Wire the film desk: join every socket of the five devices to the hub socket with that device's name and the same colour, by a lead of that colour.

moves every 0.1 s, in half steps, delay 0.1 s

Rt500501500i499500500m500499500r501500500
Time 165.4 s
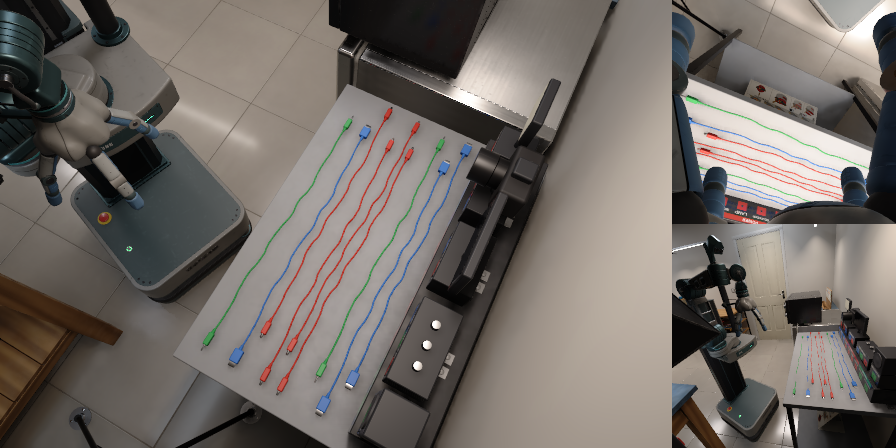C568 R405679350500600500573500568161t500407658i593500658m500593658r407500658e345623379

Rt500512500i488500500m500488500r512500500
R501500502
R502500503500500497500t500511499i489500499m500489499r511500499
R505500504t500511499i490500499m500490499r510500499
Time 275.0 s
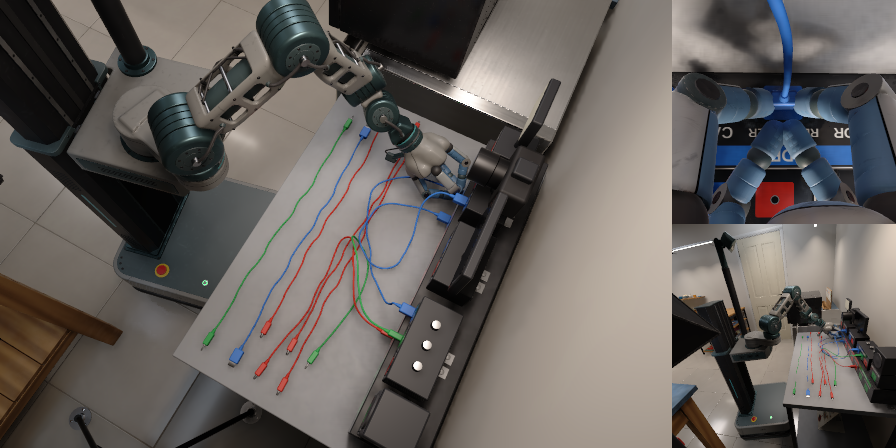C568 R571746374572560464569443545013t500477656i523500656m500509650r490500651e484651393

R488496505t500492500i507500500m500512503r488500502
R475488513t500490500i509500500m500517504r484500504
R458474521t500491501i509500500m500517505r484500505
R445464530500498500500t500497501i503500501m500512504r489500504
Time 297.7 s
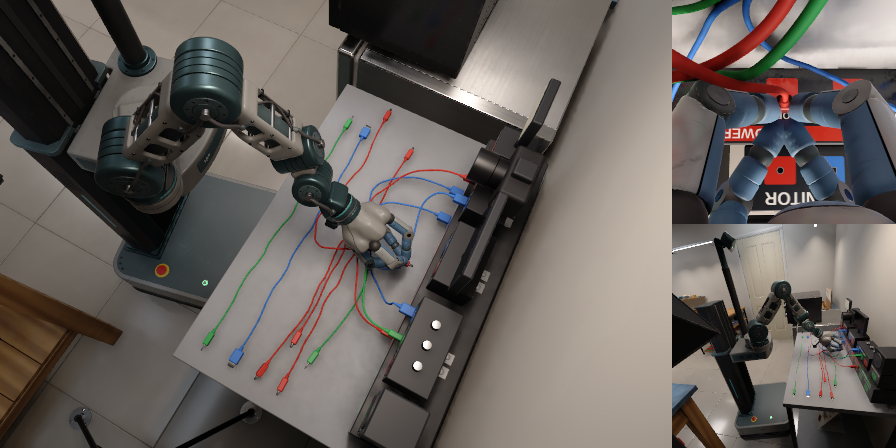C568 R537741331570562465571444544005t500484655i517500656m500508652r492500652e456640360

hold
hold
hold
hold
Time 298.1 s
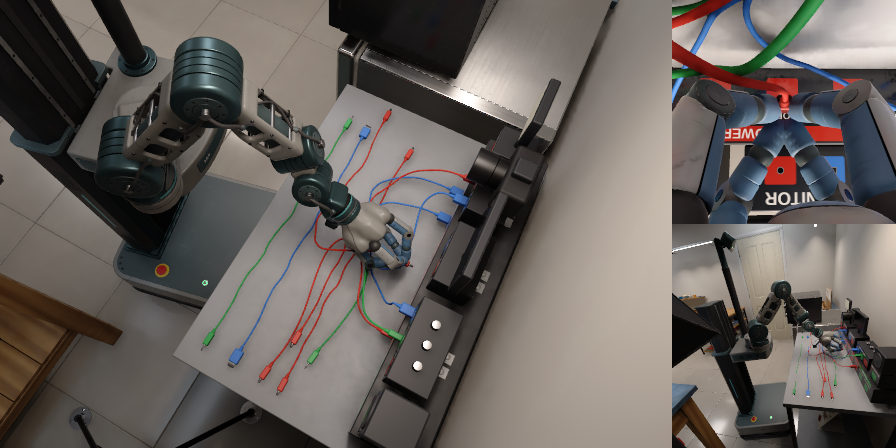C568 R537741331570562465571444544005t500484655i517500656m500508652r492500652e456640360

hold
hold
hold
R502504498
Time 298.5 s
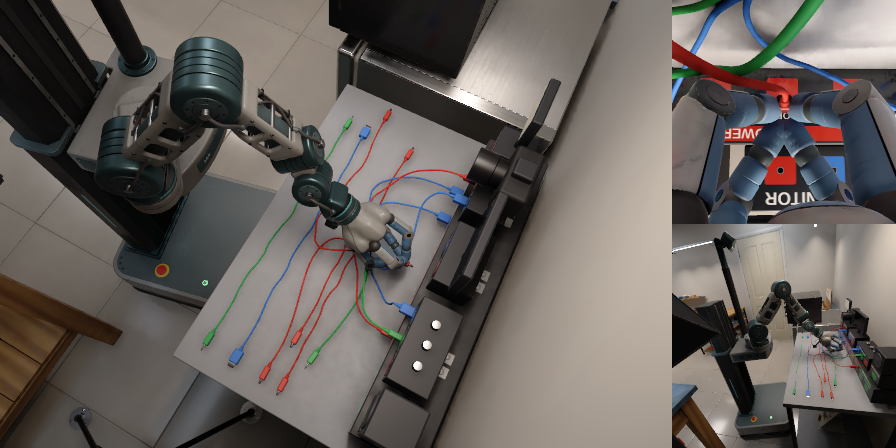C568 R537741331570562465571444544005t500484655i517500656m500508652r492500652e456640360

R506510495
R511516493
R513520493
R513520493
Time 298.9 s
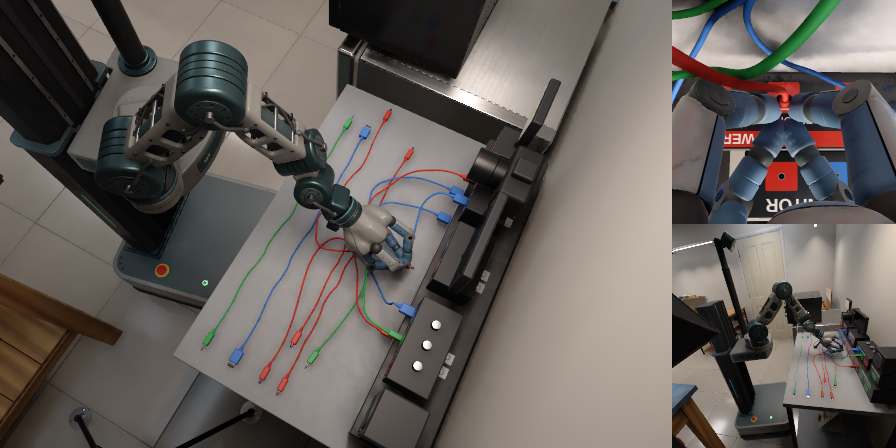C568 R538743330570562464571444544005t500484655i517500656m500508652r492500652e458641359

R513514493
R511508493
R510504495
R510500495
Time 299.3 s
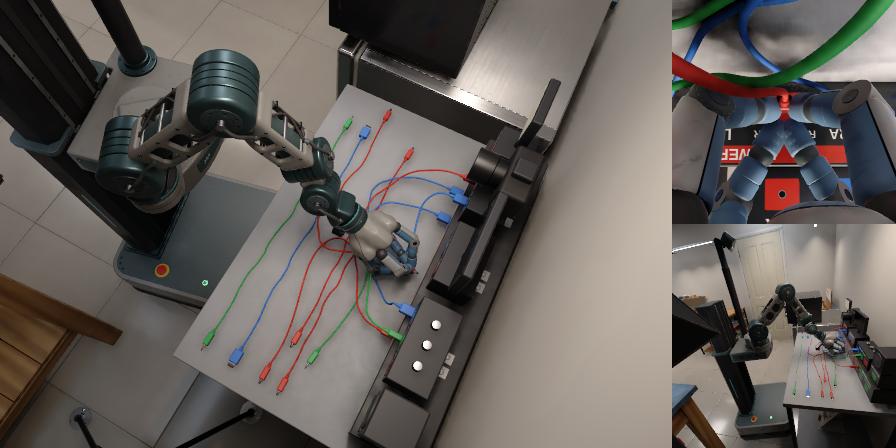C568 R541746328570562465571444544005t500484655i517500656m500508652r492500652e461644358

R512500495
R512500495
R512500495
R511500493
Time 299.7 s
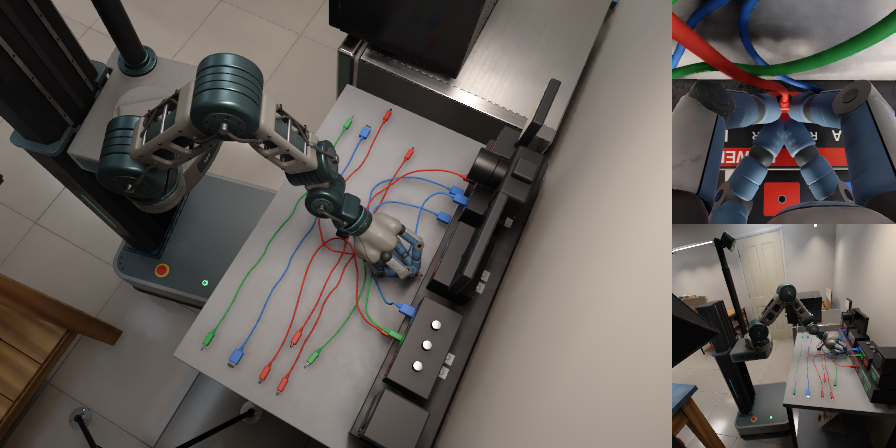C568 R544747327570562465571444544005t500484655i517500656m500508652r492500652e463645358

R515502490
R519502490500500498500
R523502488498500496500
R527500485
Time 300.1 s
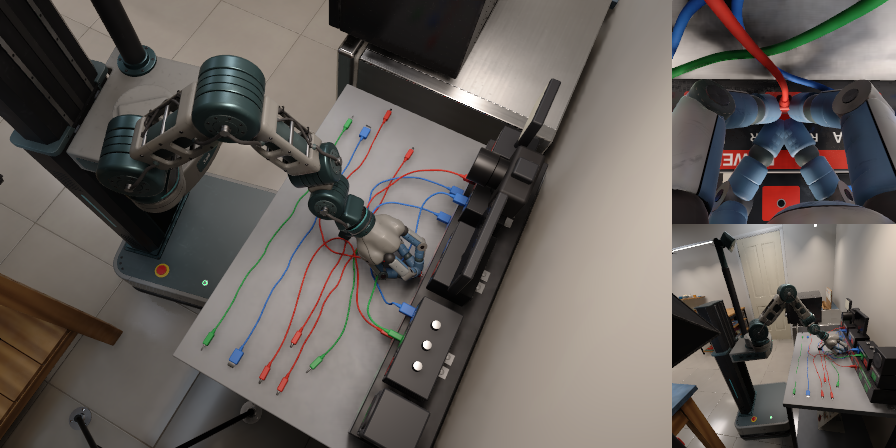C568 R545747326570562465571445544005t500484655i517500656m500508652r492500652e463645357

R523502488500500496500
hold
R523500488
R523500488498500496500
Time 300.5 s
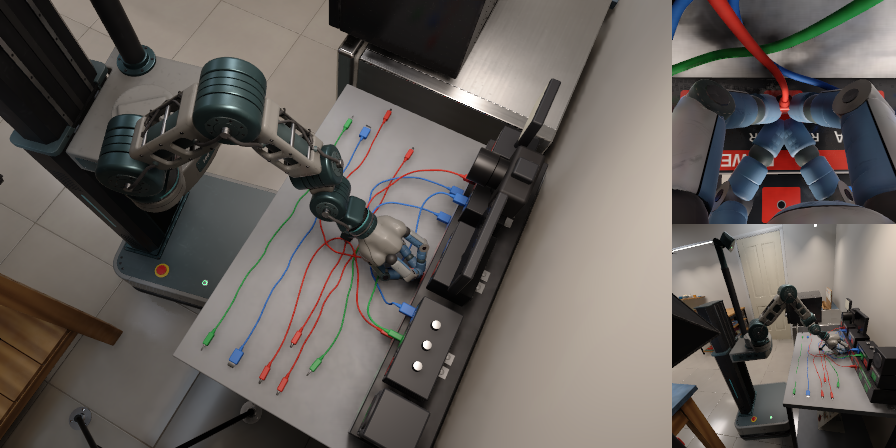C568 R546747326570562465571444544005t500484655i517500656m500508652r492500652e464646356

hold
hold
R511502493t500529481i457500464m500467471r532500472
R500502500t500513492i476500484m500486489r514500489
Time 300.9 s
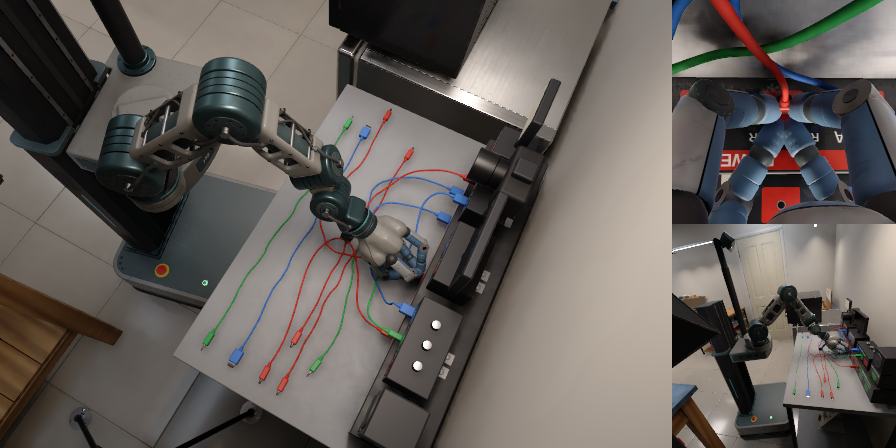C568 R546747326570562465571444544005t500484655i517500656m500508652r492500652e464646356

R498502500t500493500i502500498m500512502r488500502
R496502502t500486502i513500501m500521505r479500505e494506503
R487496505t500486503i514500502
R475486511t500489502i512500502m500515504r485500504
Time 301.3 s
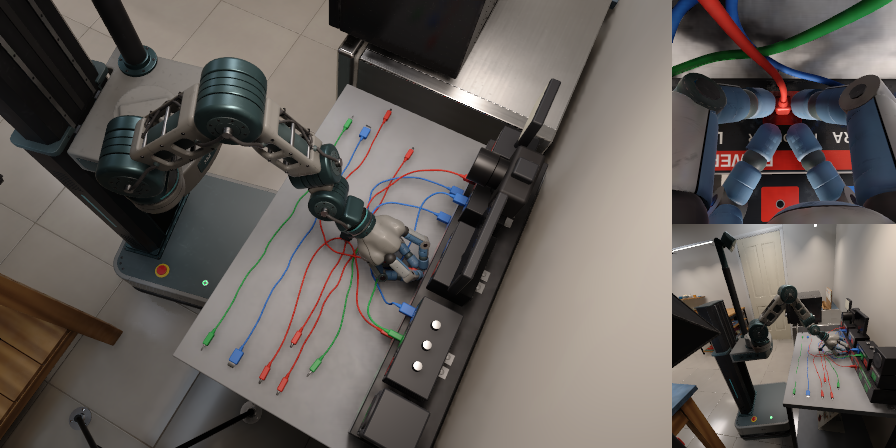C568 R545747326571561465570444544027t500474656i524500656m500520654r480500654e463646357

R462474520t500497501i504500501m500509503r490500503
R447466528t500501500m500503501r497500501
R430454522500508502500i499500500
R421448512502516504500m500499500r501500500
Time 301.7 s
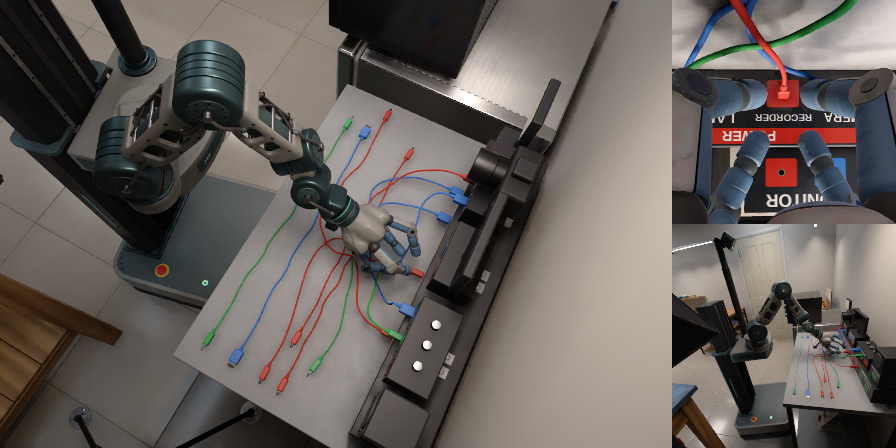C568 R533739331571561463571444543043t500469657i531500657m500531658r469500657e453638361

R425448494503526506500
R435452475503534508500
R448462463505538508500
R455468458507538507500
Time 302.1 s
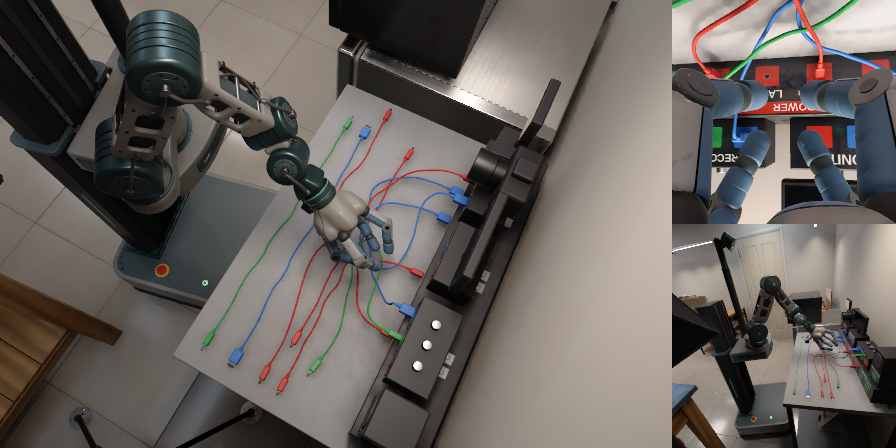C568 R520730328561564453579446528041t500470657i530500657m500530658r470500657e443632363

R457474456507538507500
R457478454507538507500
R457482456505536506500
R459484456507536505500
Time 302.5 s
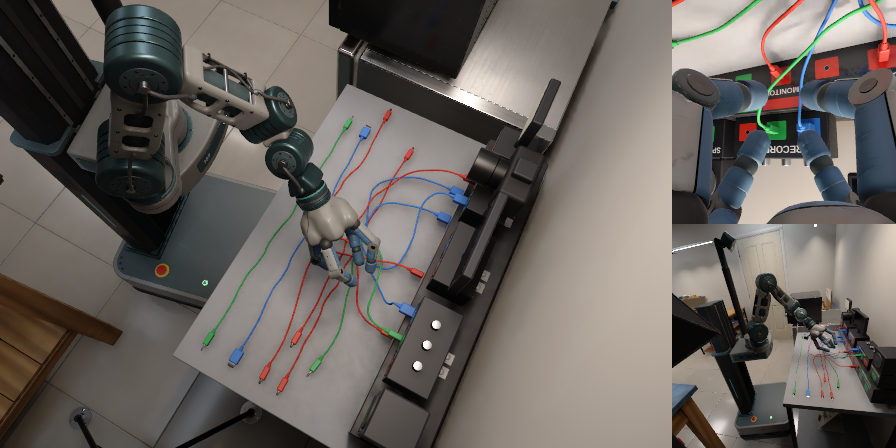C568 R510725319543569442586449503041t500470657i530500657m500530658r470500657e438628362

R459488456507536505500
R457492456506538503500
R457494456506536503500
R457498456508536503500
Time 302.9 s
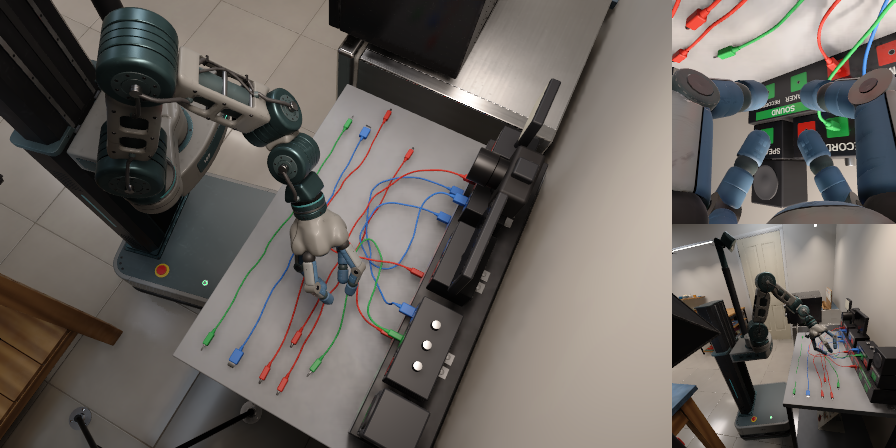C568 R501723309525573437585452477041t500470657i530500657m500530658r470500657e436628360

R457502454508536503500
R455504455508536503500
R455506457508536501500
R455508457508536501500
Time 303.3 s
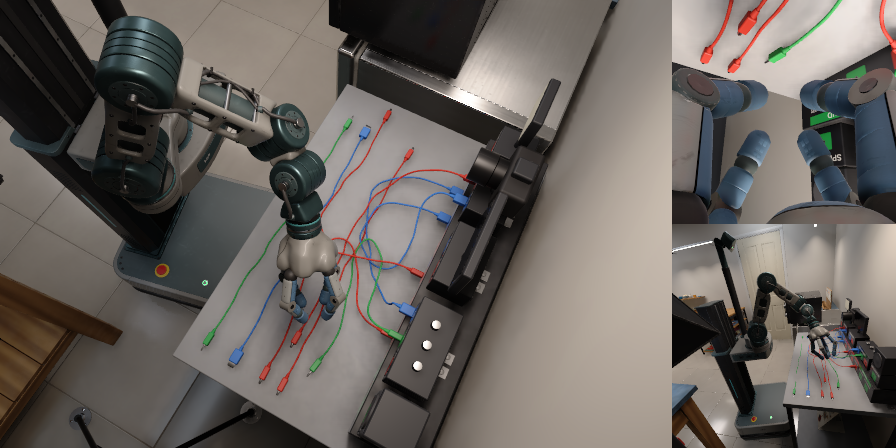C568 R491724300507578438576456453041t500470657i530500657m500530658r470500657e437628357

R455512455508536501500e507514475
R455514455508536499500
R455516457508536499500
R460518460508534497500
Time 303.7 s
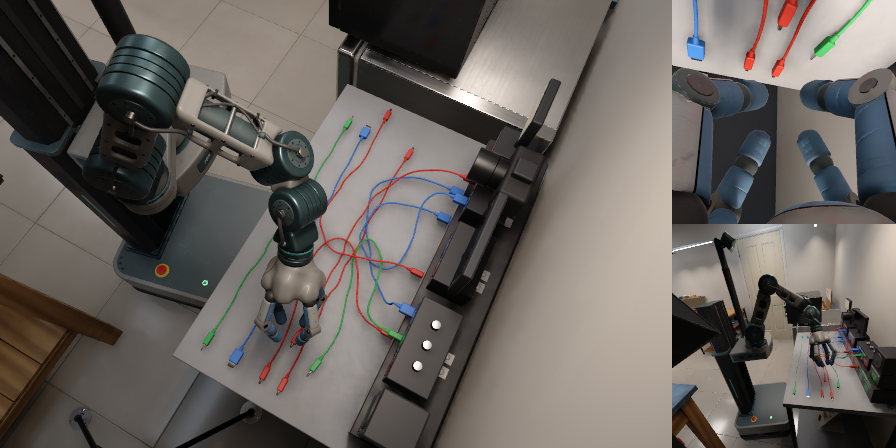C568 R481726290491582443561459432041t500470657i530500657m500530658r470500657e439630352

R464518466508530497500
R467516469506524499500
R478510478504516500500
R487506487502510500500
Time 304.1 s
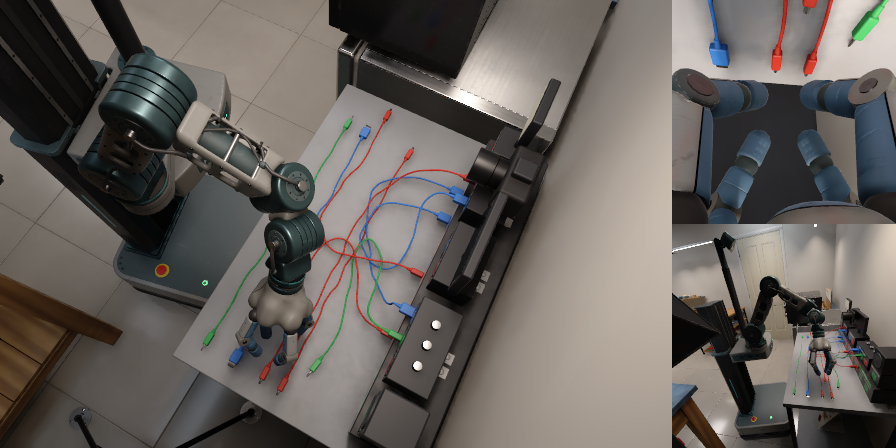C568 R473730284481585450545463419041t500470657i530500657m500530658r470500657e440633346

hold
hold
hold
R500504498496500500500t500503499i496500499m500495498r504500499
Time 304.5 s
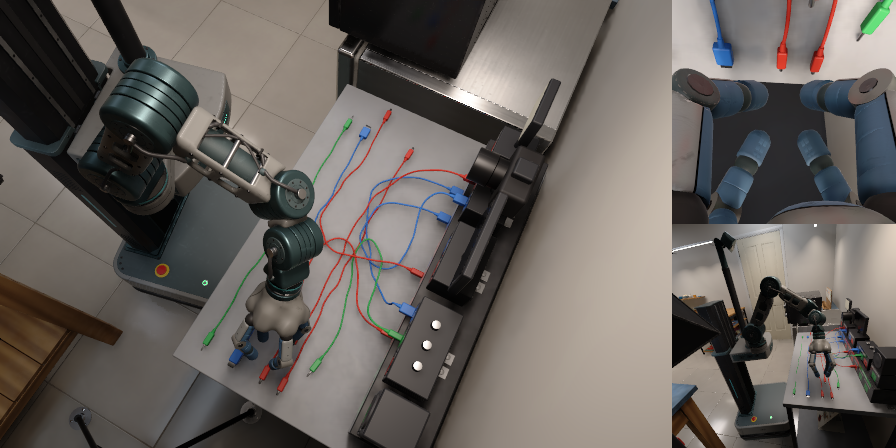C568 R472731283479585451542463417041t500470657i530500657m500530658r470500657e441633345

R497508494492502503500t500508497i487500495m500487495r513500495
R495516492487502505500t500503499i494500498m500494498r506500498
R495524488481502508500t500508497i488500495m500488495r512500495
R492534483475502511500t500497502i506500503m500507503r494500503
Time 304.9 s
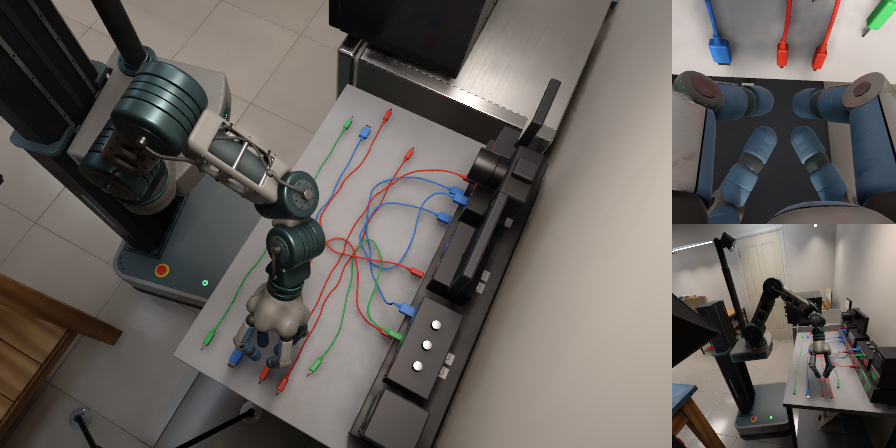C568 R471733281476581446542458420027t500475656i522500655m500521655r478500655e444634345

R492540481471502513500
R490546481469502513500
R492548483473502511500
R495548487481502508500t500499500
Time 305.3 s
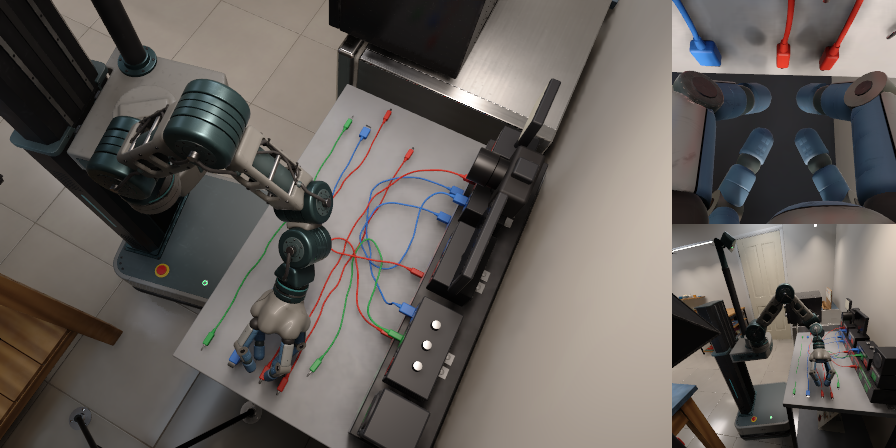C568 R469741277469566431545447429036t500473657i527500657m500527657r473500657e457643345

R495546490487502505500
R496538496e524540497
R500526500e508528497
R500512500e502512498
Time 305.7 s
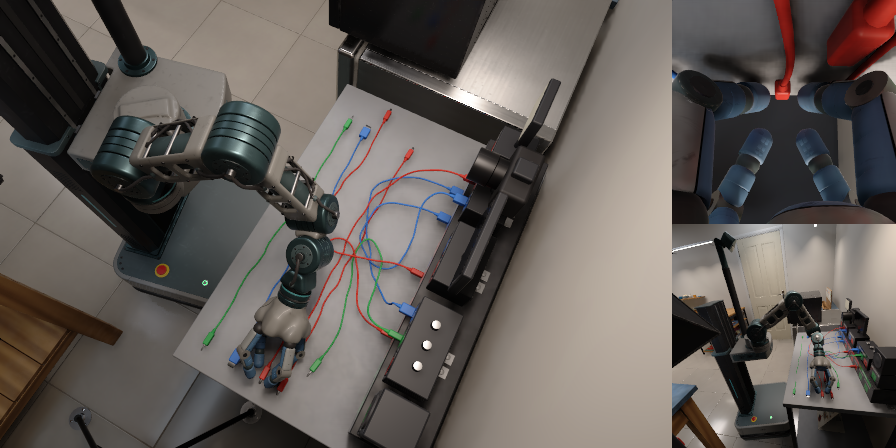C568 R468750275466559427546443432037t500472657i528500657m500528658r472500658e467654345

hold
R500504500
hold
Rt500498501i502500501
R500504500t500510501i489500500m500488500r512500500
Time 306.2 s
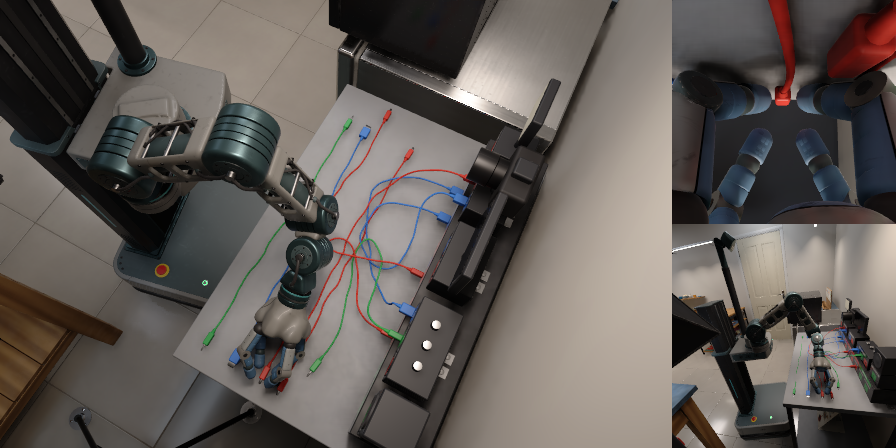C568 R468751275466559427546442433036t500473657i527500657m500528658r472500658e467655345

R500506500
R500508500t500512500i488500500m500487500r513500500
R500506500t500506496i490500495m500490495r510500495
R500508500t500519487i471500480m500474481r526500481
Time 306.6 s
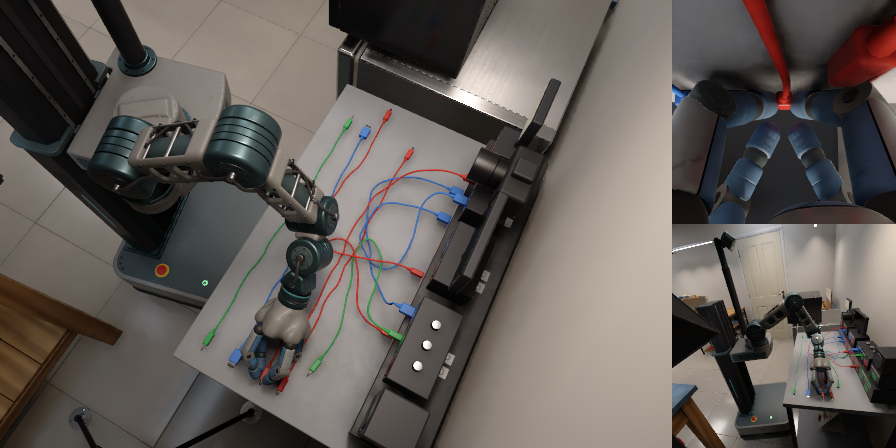C568 R468752275466559427546443432017t500481659i519500658m500517658r483500658e467656344

R500510500t500530477i457500462m500462465r538500465
Rt500531477i455500459m500463465r536500465
Ri456500460m500465467r535500467
hold
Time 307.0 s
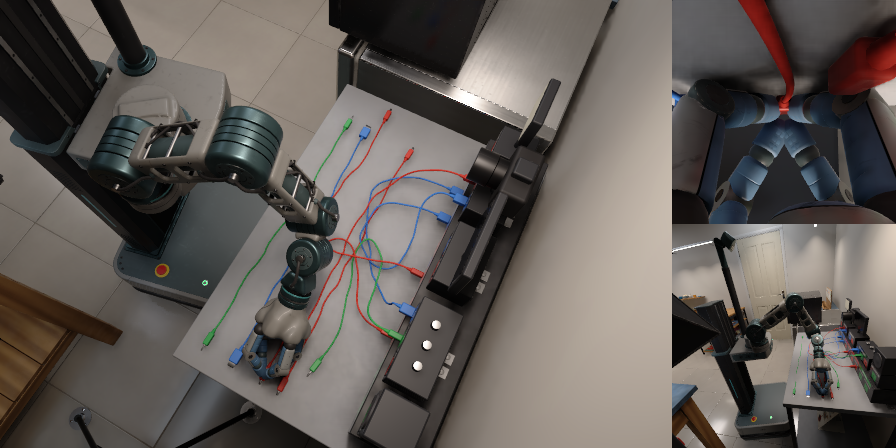C568 R468752275466559426546442433006t500484655i516500656m500508652r492500652e468657344

hold
R500496502
R500486502
R500464500
R500442500
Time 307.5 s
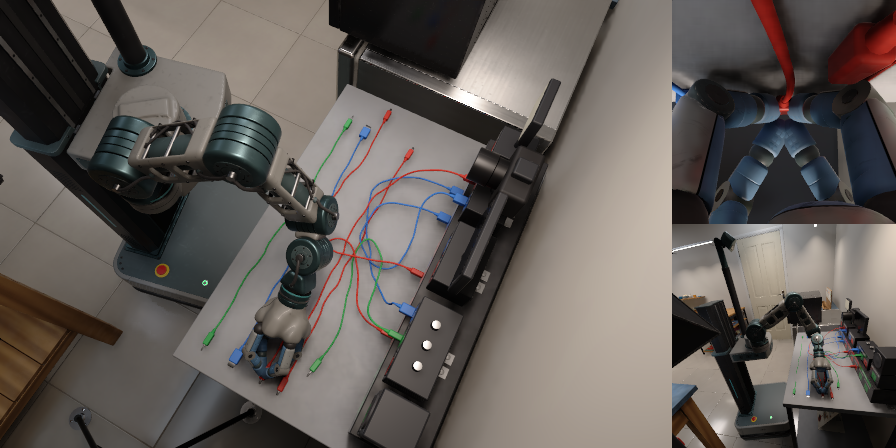C568 R468750275466559427546443432006t500484655i516500656m500508652r492500652e467656345

R500422502500498502500
R505406506500496502500
R514402517500490500500
R525406529500480500500
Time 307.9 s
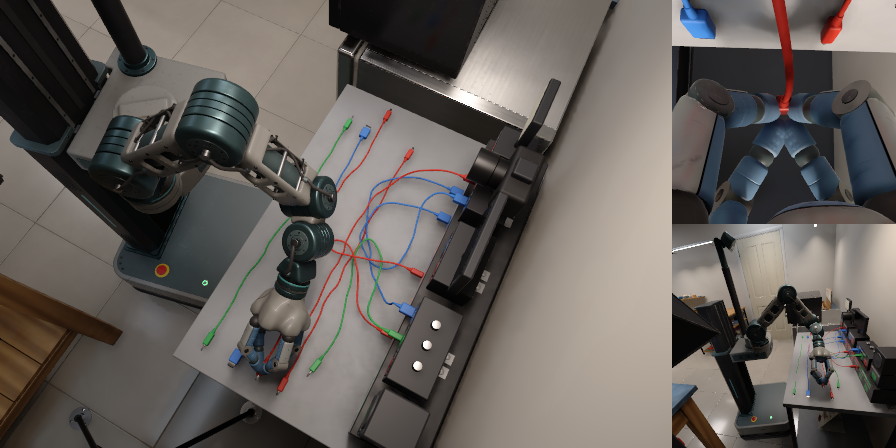C568 R469733276468559426548443433006t500484655i516500656m500508652r492500652e460645347

R535424543500470500500
R541448548500466500500
R544470552500464500500
R546484551500464500500
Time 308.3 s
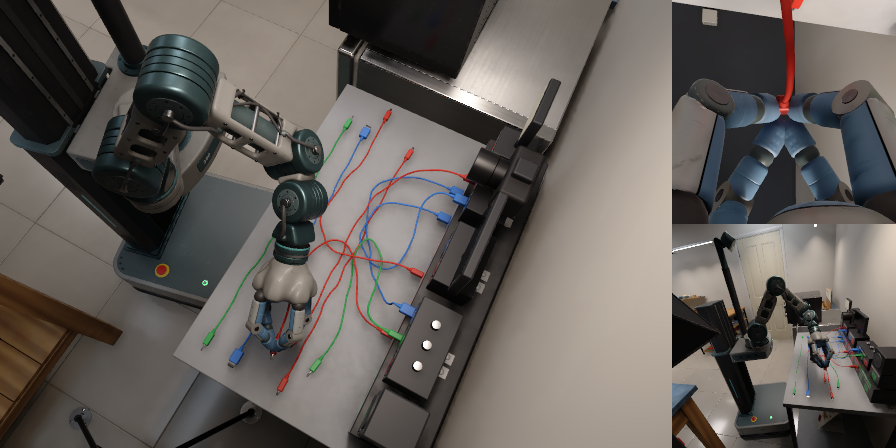C568 R477719285485559421562443446006t500484655i516500656m500508652r492500652e448633355

R546492553500464500500
R546496551502462500500
R546498551502462500500e469490515
R544498552500464500500e469494513
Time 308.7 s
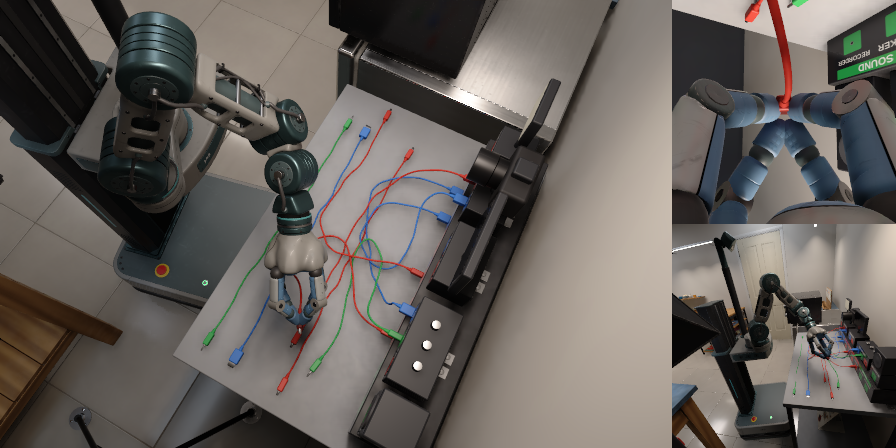C568 R488717296507560420574443464006t500484655i516500656m500508652r492500652e442629360

R544500552500462500500
R544500552502462500500
R544498552502464502500
R546498551502462502500
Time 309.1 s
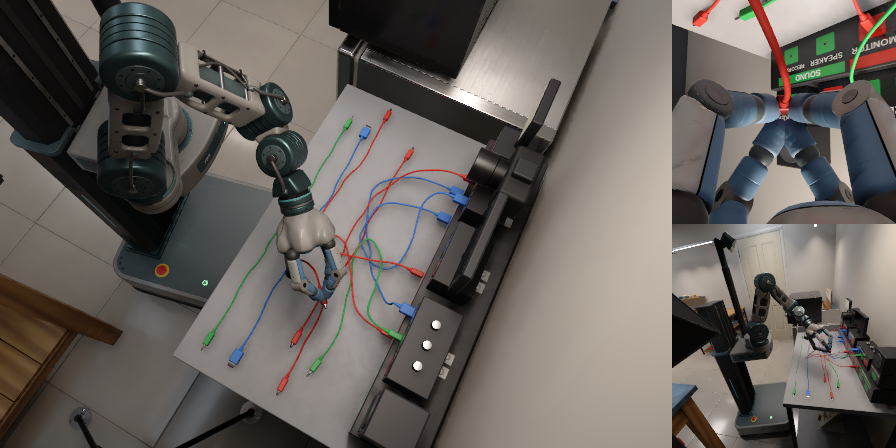C568 R499717308531560426582444488006t500484655i516500656m500508652r492500652e435628363

R546500551502462500500
R546498551502462500500
R548498551500462500500
R549500549500462500500t500529479i456500459
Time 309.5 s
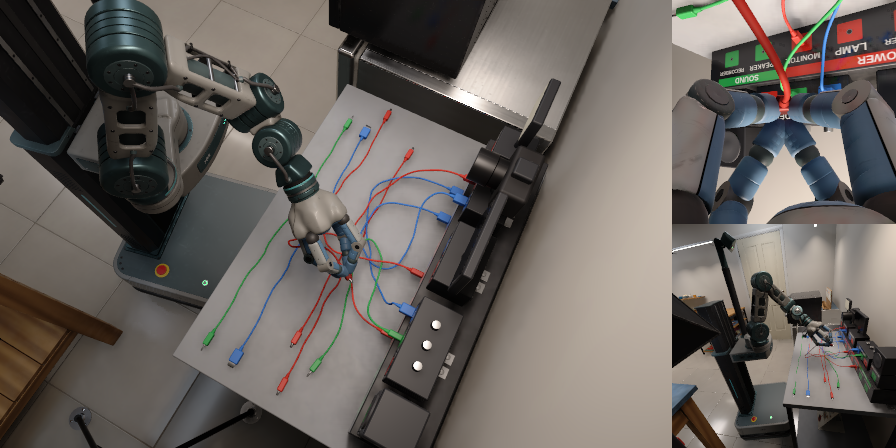C568 R508716318547561436583444508006t500484655i516500656m500508652r492500652e432627363

R551502545502464500500
R557502542502464500500
R566504535502464500500
R575506526500464500500
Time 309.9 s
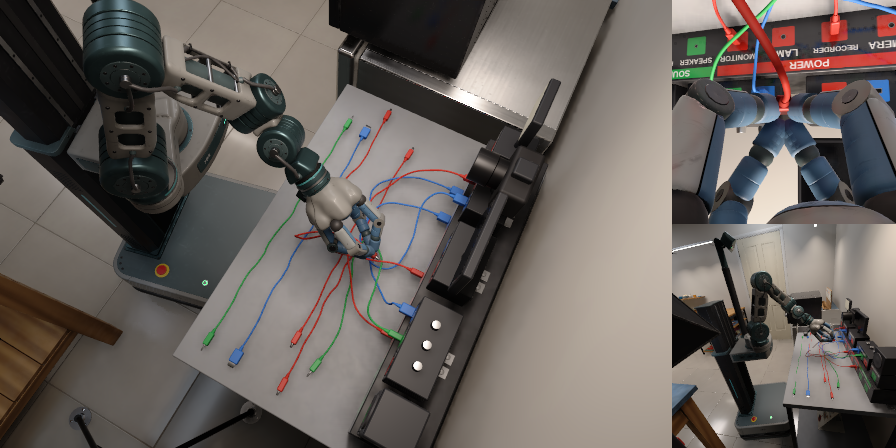C568 R520717328562561451578444529006t500484655i516500656m500508652r492500652e432626362

R578510512500470500500
R572512496500480500500
R557510488502488500500
R537506486
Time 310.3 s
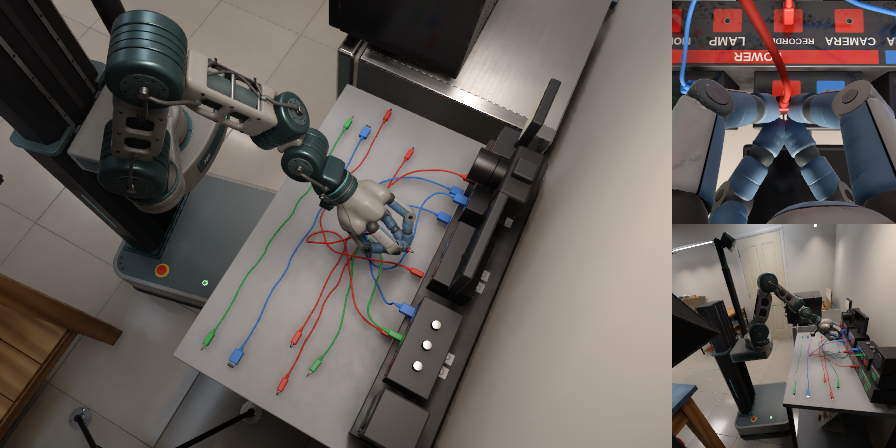C568 R536719330570561463571445543006t500484655i516500656m500508652r492500652e439628360

R519504488
hold
hold
hold
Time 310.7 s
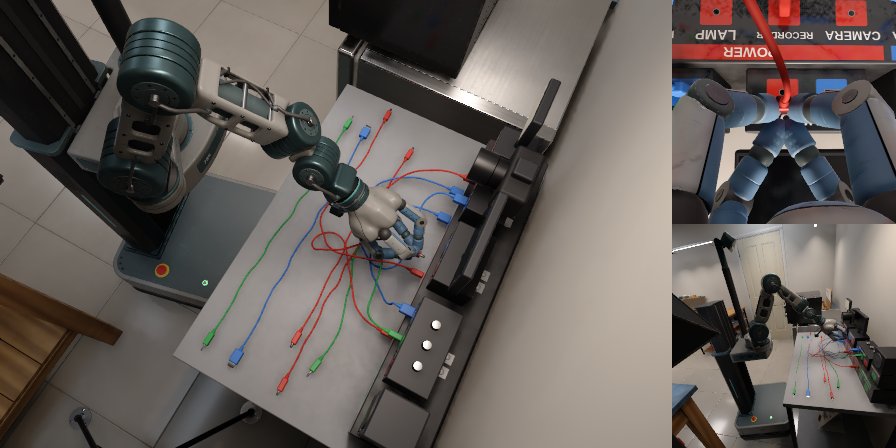C568 R539720329570562465571444544006t500484655i516500656m500508652r492500652e443630358

R502504500
R508510497
R512516495
R513520493
R513518493
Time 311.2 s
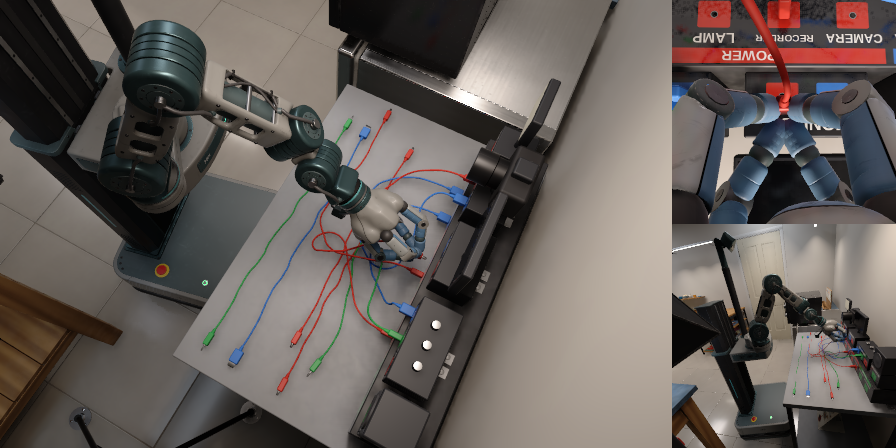C568 R541722328571562465571444544006t500484655i516500656m500508652r492500652e445631358

R513514493
R511508493e510510495
R510502495t500529480i455499458e504510496
R510500495
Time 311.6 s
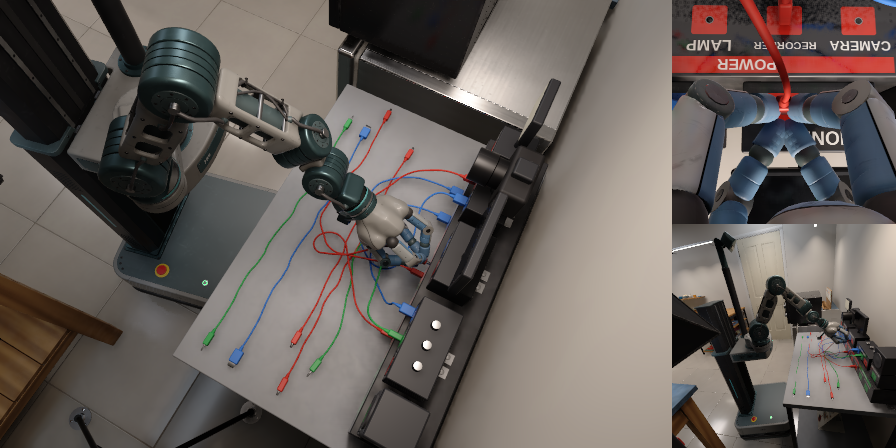C568 R544725326570562465571444543006t500484655i516500656m500508652r492500652e449633357

R512500495
R510502495
R510500495
R511500493
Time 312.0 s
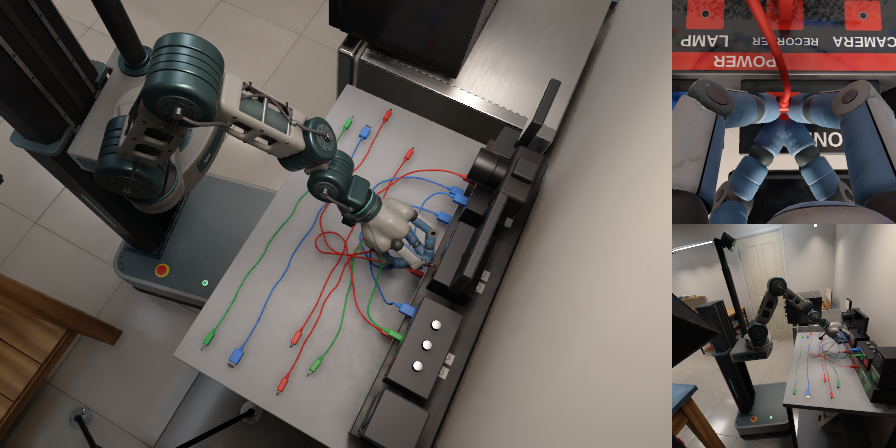C568 R546725325570562465571444544006t500484655i516500656m500508652r492500652e450634357

R515502492
R519502490498500498500
R521500488498500496500
R523500488
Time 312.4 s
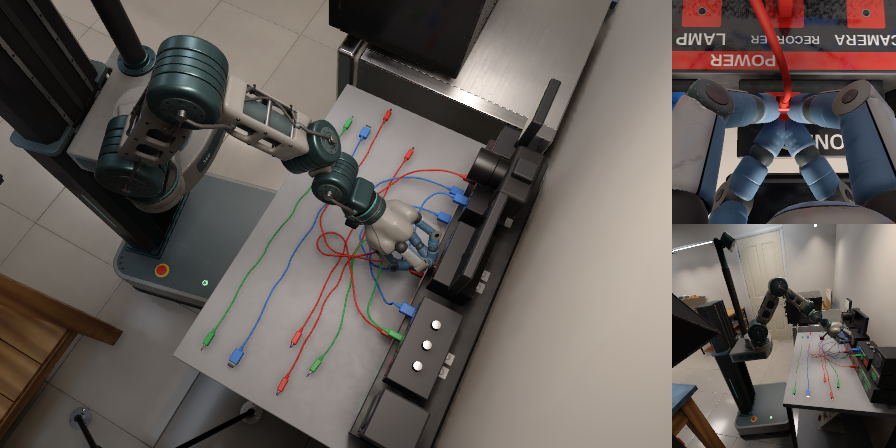C568 R547726325570562465571445544006t500483655i516500656m500508652r492500652e452635356

R519500490
R515496490498500496500t500531478i457500461
hold
hold
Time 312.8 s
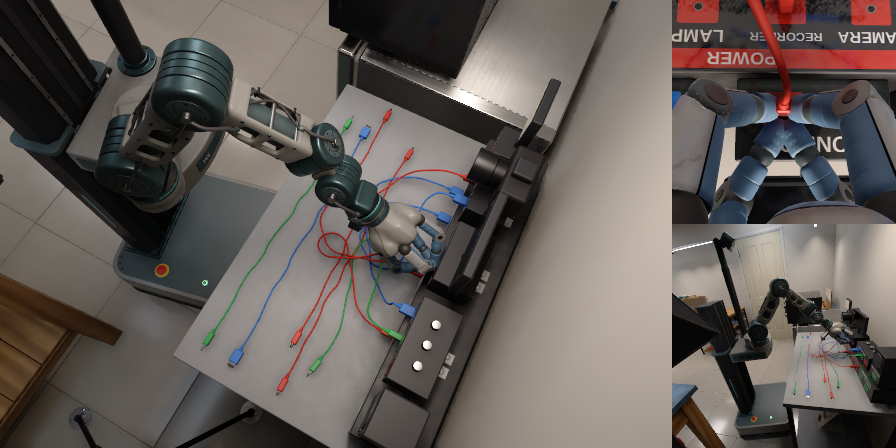C568 R549726324571561465570444544006t500483655i516500656m500508651r492500652e453636356

hold
hold
hold
hold
hold
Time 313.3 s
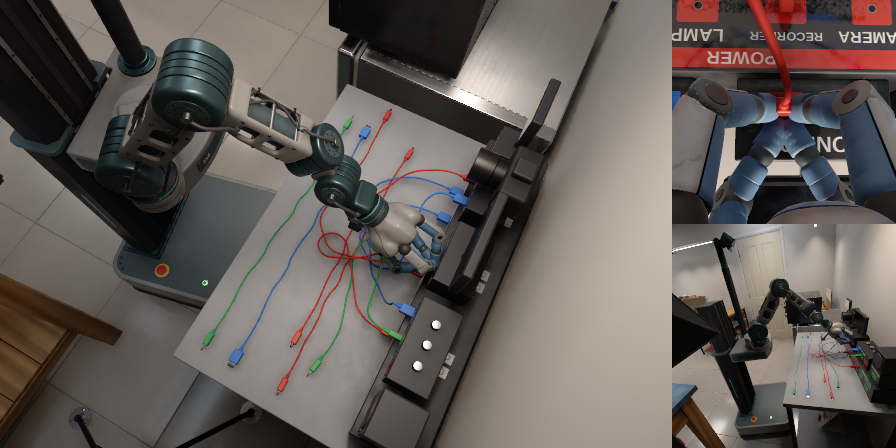C568 R549726324571561465570444544006t500483655i516500656m500508651r493500651e453636356

hold
hold
hold
hold
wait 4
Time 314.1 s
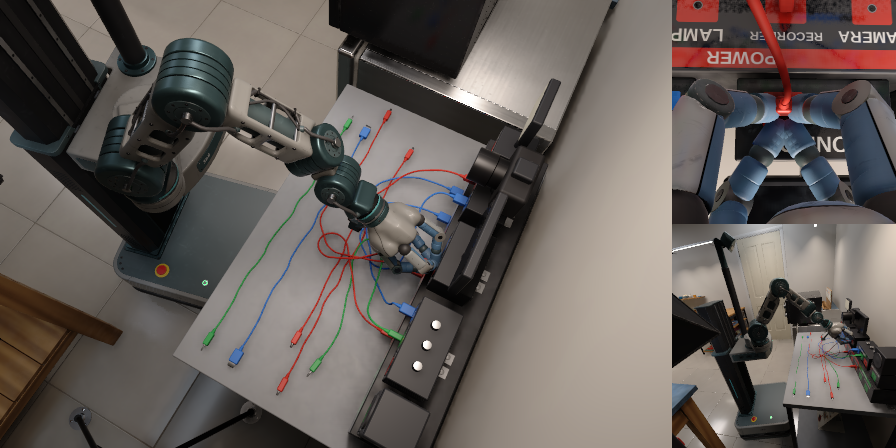C568 R549726324571561465570444544005t500484655i516500656m500508651r493500651e453636356

hold
hold
hold
hold
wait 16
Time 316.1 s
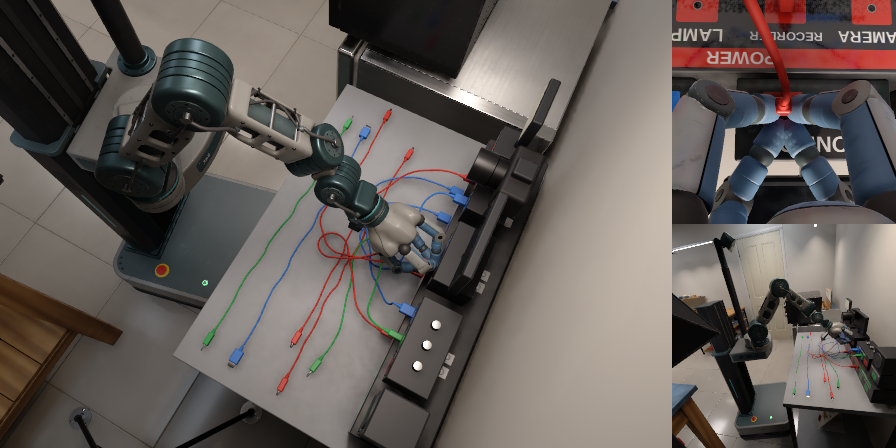C568 R549726324571561465570444544005t500484655i515500655m500508651r493500651e453636356

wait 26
R515496490
hold
hold
hold
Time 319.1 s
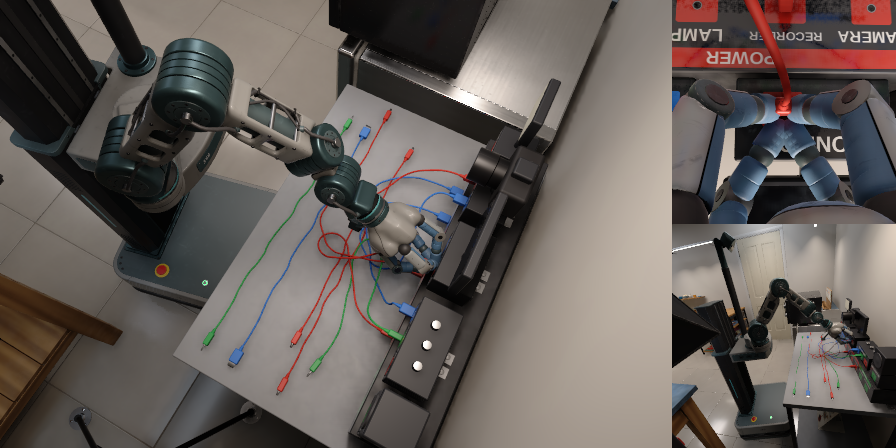C568 R549726324571561465570444544005t500484655i515500655m500508651r493500651e453636356

hold
hold
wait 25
R506496495t500516491i475500484m500481486r519500486
R498496498t500500499i500500501m500501500r501500500
